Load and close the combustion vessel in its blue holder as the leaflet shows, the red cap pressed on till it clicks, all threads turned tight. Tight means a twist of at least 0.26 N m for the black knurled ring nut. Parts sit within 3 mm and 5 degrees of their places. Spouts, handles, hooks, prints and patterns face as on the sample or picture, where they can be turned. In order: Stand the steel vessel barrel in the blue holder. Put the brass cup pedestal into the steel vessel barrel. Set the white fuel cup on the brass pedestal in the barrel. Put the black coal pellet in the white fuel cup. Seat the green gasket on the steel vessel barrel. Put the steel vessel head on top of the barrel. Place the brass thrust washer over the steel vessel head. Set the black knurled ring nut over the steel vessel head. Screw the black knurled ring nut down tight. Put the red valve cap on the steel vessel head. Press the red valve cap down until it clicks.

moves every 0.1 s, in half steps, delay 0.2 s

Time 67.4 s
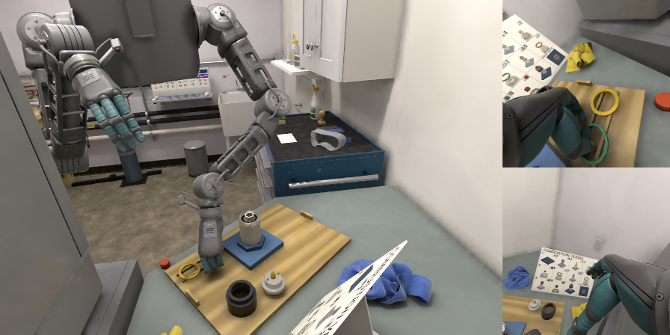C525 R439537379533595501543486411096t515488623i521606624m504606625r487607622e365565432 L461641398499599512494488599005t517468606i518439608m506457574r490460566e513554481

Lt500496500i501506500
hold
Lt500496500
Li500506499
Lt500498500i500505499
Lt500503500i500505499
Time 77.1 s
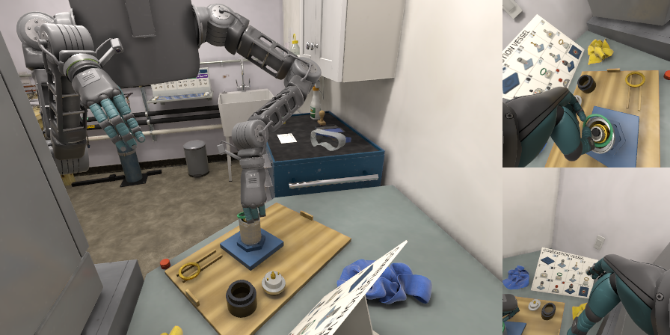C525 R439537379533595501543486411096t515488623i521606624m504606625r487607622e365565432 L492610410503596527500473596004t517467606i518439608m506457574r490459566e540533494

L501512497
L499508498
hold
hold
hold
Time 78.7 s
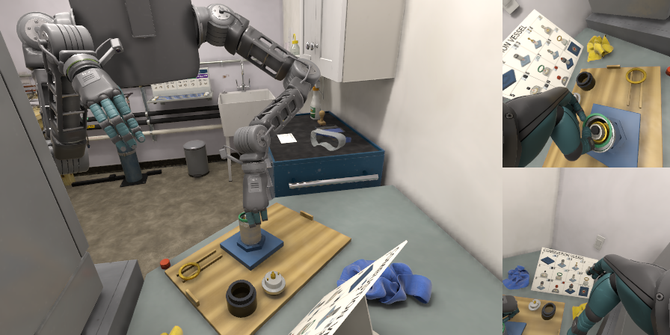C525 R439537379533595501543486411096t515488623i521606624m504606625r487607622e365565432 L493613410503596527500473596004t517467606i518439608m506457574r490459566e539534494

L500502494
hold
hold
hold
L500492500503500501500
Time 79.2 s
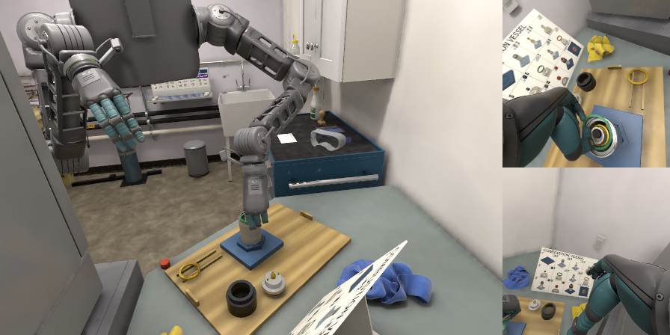C525 R439537379533595501543486411096t515488623i521606624m504606625r487607622e365565432 L494614408503596527500473596004t517467606i518439608m506457574r490459566e539535493

L499484503507500502500e505488490
L499480504510500503500
L498482507511500502500
L497486510511500502500
L496488508510500503500
L500492506507500502500
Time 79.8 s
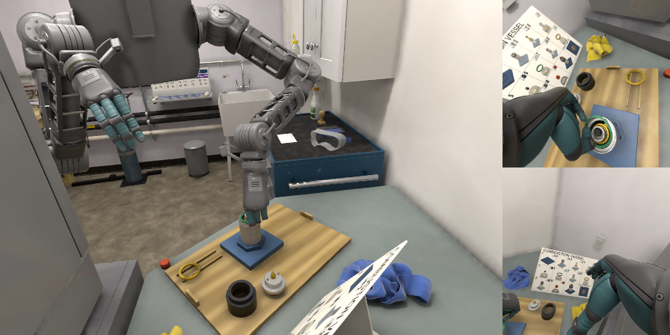C525 R439537379533595501543486411096t515488623i521606624m504606625r487607622e365565432 L493610410501594533500467594004t517467606i518439608m506457574r490459566e539532491

hold
hold
hold
L499504492504492501500
L499510485509486501500
L499514479513480500500
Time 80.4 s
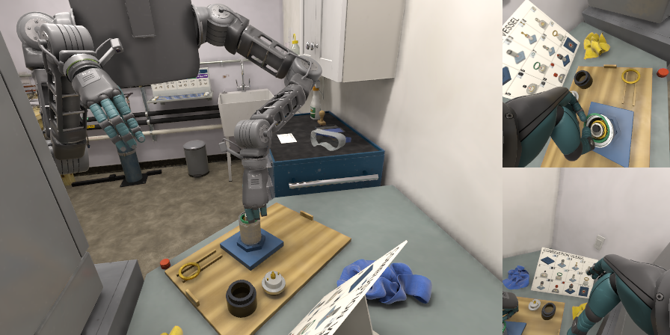C525 R439537379533595501543486411096t515488623i521606624m504606625r487607622e365565432 L493609411500593537501463593004t517467606i518439608m506457574r490459566e540532490

L500516481515480499500
L501512489511486501500
L499510498504494501500
L499508504502498499500
L498506505
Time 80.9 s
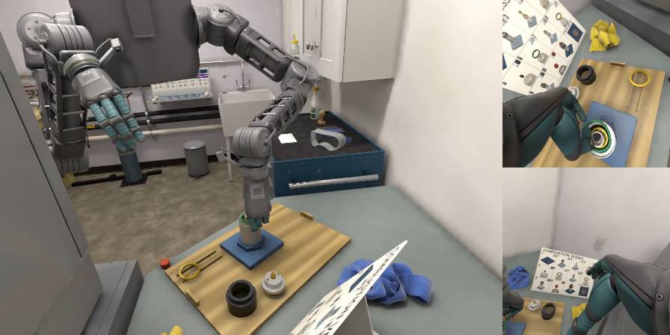C525 R439537379533595501543486411096t515488623i521606624m504606625r487607622e365565432 L493611408494589545489454588004t517467606i518439608m506457574r490459566e536534484

L499502503
hold
hold
hold
L499502503
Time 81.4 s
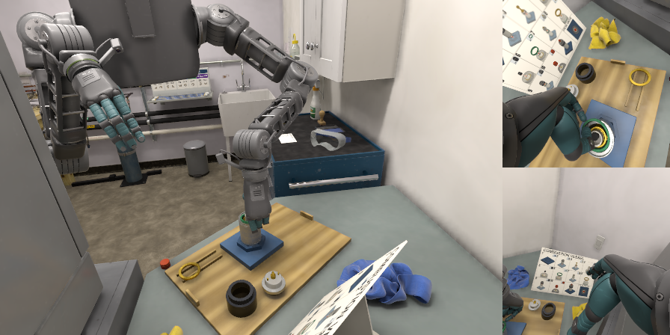C525 R439537379533595501543486411096t515488623i521606624m504606625r487607622e365565432 L492613408494588547488453587004t517467606i518439608m506457574r490459566e535535484

hold
L499502503
hold
hold
L501502502
L501502504
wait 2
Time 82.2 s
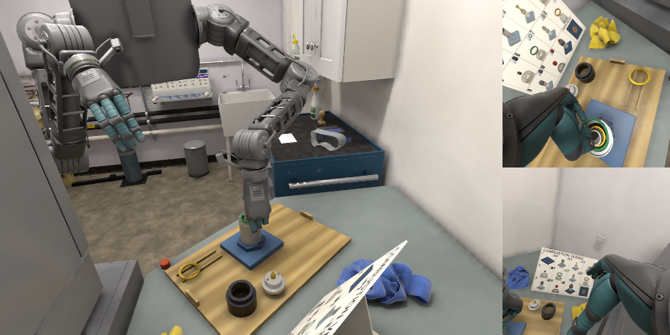C525 R439537379533595501543486411096t515488623i521606624m504606625r487607622e365565432 L492613409494588547488453587004t517467606i518439608m506457574r490459566e535535485

hold
L498504494494498500500
L499504490487496498500
L500506487482494498500
L500504487482494498500
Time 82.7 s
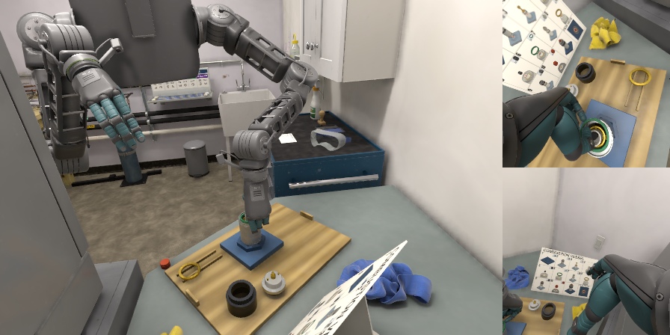C525 R439537379533595501543486411096t515488623i521606624m504606625r487607622e365565432 L492614408493589544487455588004t517467606i518439608m506457574r490459566e535535485

hold
hold
hold
Lt500495500i500505500
hold
L501500502
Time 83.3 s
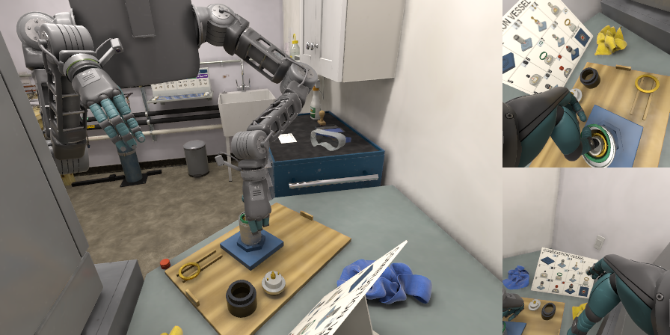C525 R439537379533595501543486411096t515488623i521606624m504606625r487607622e365565432 L492615406493593535484464592004t517467606i518439608m506457574r490459566e536536488

Li500505500
Li500505500
Lt500499500i501505500
Lt500498500i501505499
Lt500496500i501505499
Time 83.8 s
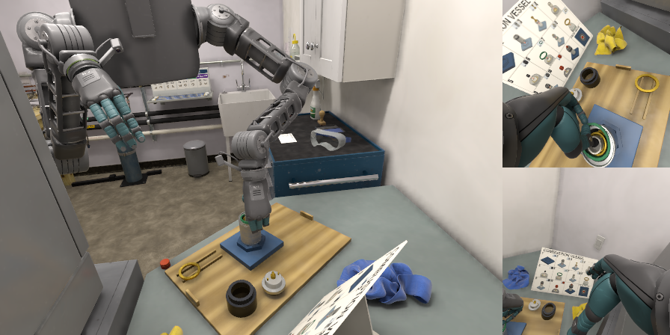C525 R439537379533595501543486411096t515488623i521606624m504606625r487607622e365565432 L492615406493593536484464592000t517462606i519446608m506457574r490459566e536536488

Lt500495500
Li500504498
Lt501497498i501504497r500500499
Lt502492495i502509494m500499498r500500497
Lt502488492i503513491m500500497
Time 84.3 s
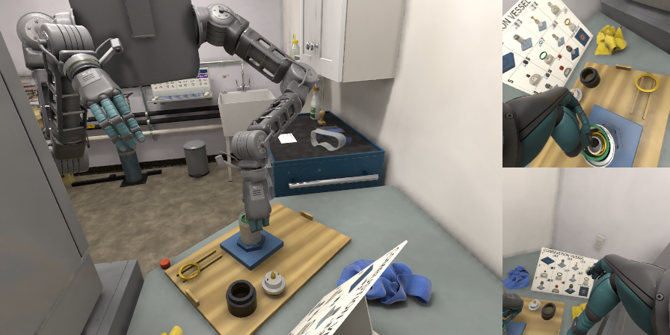C525 R439537379533595501543486411096t515488623i521606624m504606625r487607622e365565432 L492615406493593536484464592000t517460608i519448609m506457574r490459566e536536488

Lt502487492i503513491m500500497r500500497
Lm500500497r500500497
Lm500500497
Lm500500497r500500497
Lm500500497r500500497
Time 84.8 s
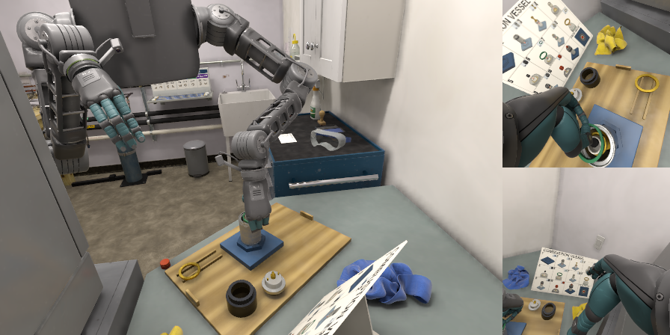C525 R439537379533595501543486411096t515488623i521606624m504606625r487607622e365565432 L492615406493593536484464592000t517460607i519449609m506457570r490459562e536536488

Lm500500497
Lm500500497r500499497
Lm500500497
Lm500499498
L498498501m500499498r500499499
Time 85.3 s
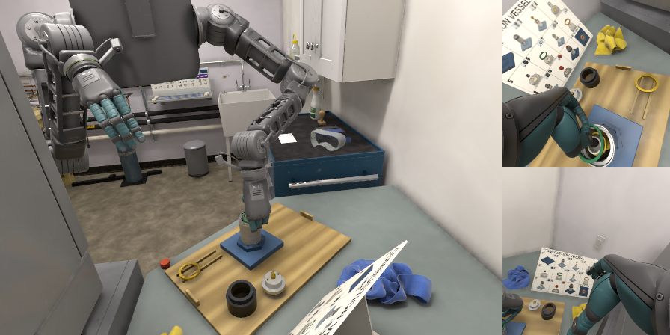C525 R439537379533595501543486411096t515488623i521606624m504606625r487607622e365565432 L492615406493593536484464592000t517460607i519449609m507457565r490459558e536536488

L497496503
L495496504m500499499r500499499
L492496507
L490496508
L490498508
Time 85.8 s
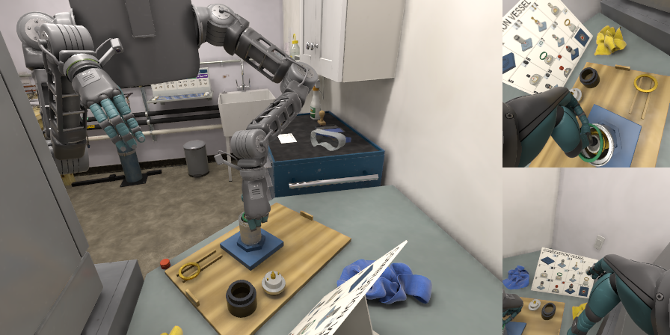C525 R439537379533595501543486411096t515488623i521606624m504606625r487607622e365565432 L492614407493593536484464592000t517460607i519449609m507455563r490457556e536536488

L493500505
hold
hold
hold
L500500500495500493500
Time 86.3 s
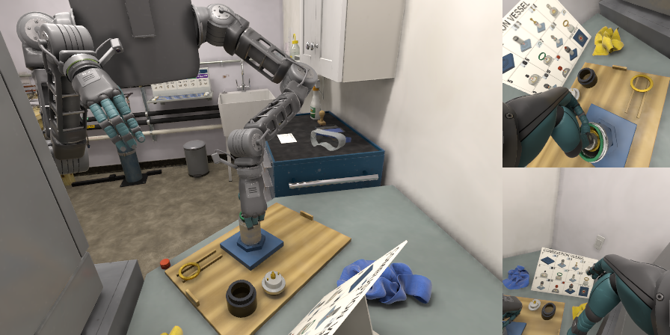C525 R439537379533595501543486411096t515488623i521606624m504606625r487607622e365565432 L490614408493593536484464592000t517460607i519449609m507455563r490457556e536536489

L500498500493500486500t501491494i502509493
L496500501492500482500t501493496i502507495
L498500501492500482500t501495497i502506496
L499500503494500489500t501496498i501505497
Li500504497m500501502r500500501
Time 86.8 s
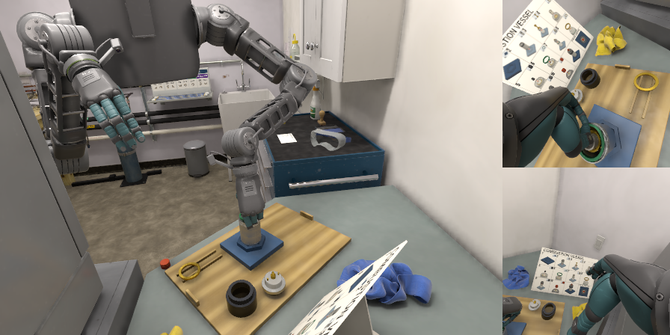C525 R439537379533595501543486411096t515488623i521606624m504606625r487607622e365565432 L490614408502595531480470593000t517460607i519449609m507455563r490457556e535537488

L502500499t500497498m500501503r500501502
Li500503498m500501504r500501503
Lm500500504r500501504
Lt500497499m500500504
Lm500500503r500501503
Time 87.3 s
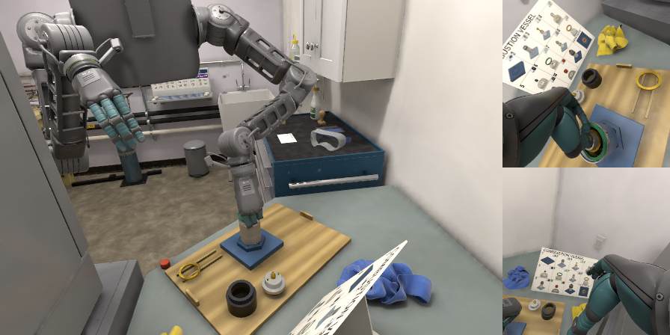C525 R439537379533595501543486411096t515488623i521606624m504606625r487607622e365565432 L490614408505595529480472594000t517461607i519449608m507456566r490458558e535537488

Lt501494497i501506496m500500503r500501502
Lt502489494i502510493m499500500r500500501
Lt503484490i504515489m500500498r500499498
Lt503484490m500500497r500500497
L500498500m500500497r500500497
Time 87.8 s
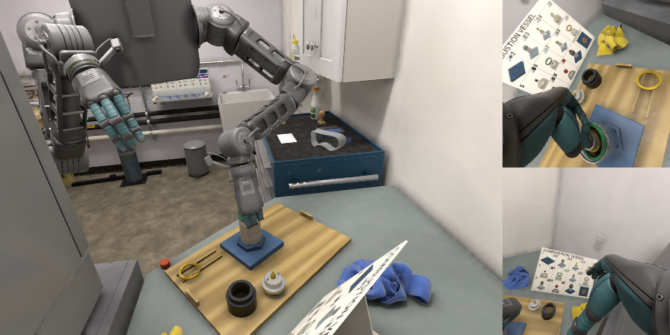C525 R439537379533595501543486411096t515488623i521606624m504606625r487607622e365565432 L490614408505595530480472594000t517460607i519449608m506456569r490459562e535537488

L500492500t502484490m500500497r500499497
L503490501m500500497r500499498
L504488501r500499498
Lm500499498r500499498
hold
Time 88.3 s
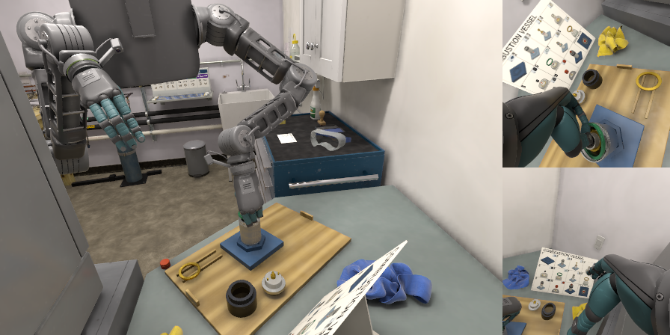C525 R439537379533595501543486411096t515488623i521606624m504606625r487607622e365565432 L490612408505595530480472594000t517460607i519450608m507456565r490458557e535537488

hold
L500494500e505492496
L503488501
L505484502
L506488506
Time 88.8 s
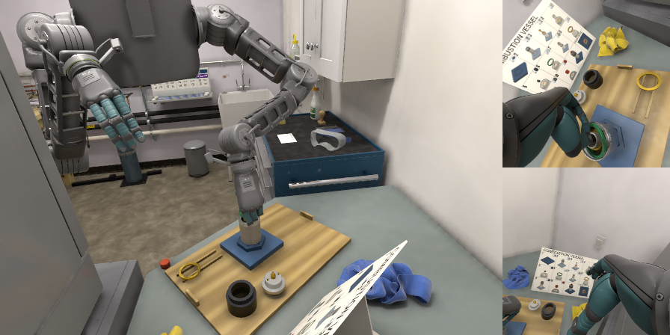C525 R439537379533595501543486411096t515488623i521606624m504606625r487607622e365565432 L490611408505595529480472594000t517460607i519450608m507455563r490457556e536536488

L504492505
hold
hold
hold
L499504498504500492500
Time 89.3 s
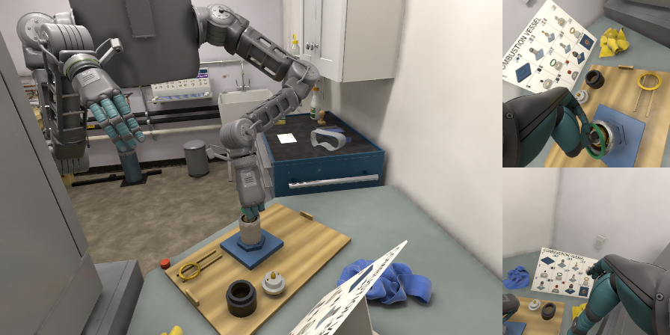C525 R439537379533595501543486411096t515488623i521606624m504606625r487607622e365565432 L491609409505595529480472594000t517460607i519450608m507455563r490457556e537535489

L497506497506500485500
L494506494506500481500
L494506496506500481500
L496506495507500485500
L497506497505500490500
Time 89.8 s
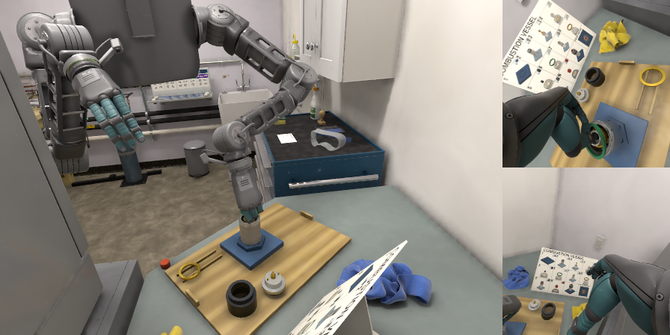C525 R439537379533595501543486411096t515488623i521606624m504606625r487607622e365565432 L491610409514593533477471593000t518460607i519450608m507455563r490457556e535536486

L497506499
L501506502
hold
L500502500
hold
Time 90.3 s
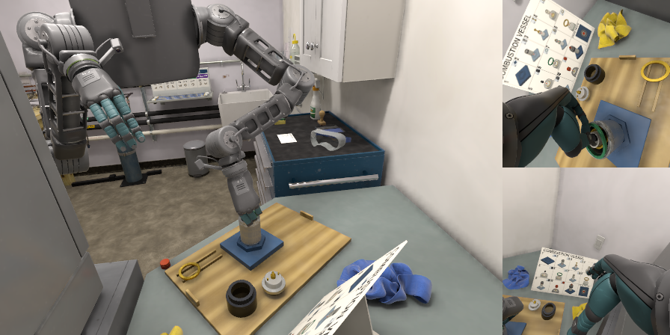C525 R439537379533595501543486411096t515488623i521606624m504606625r487607622e365565432 L491611408520591535475470592000t518460607i519450608m507455563r490457556e532537482

hold
L502500499
L504500501
L506502500
L504504499
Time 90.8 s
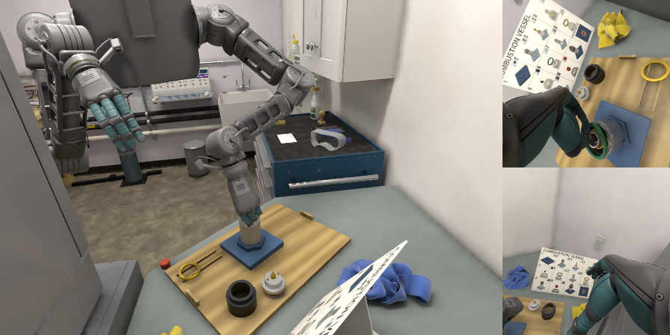C525 R439537379533595501543486411096t515488623i521606624m504606625r487607622e365565432 L491611408520591535475470592000t518460607i519450608m507455563r490457556e532537482

L501506497
L499508498
L500510500
L498508501
hold
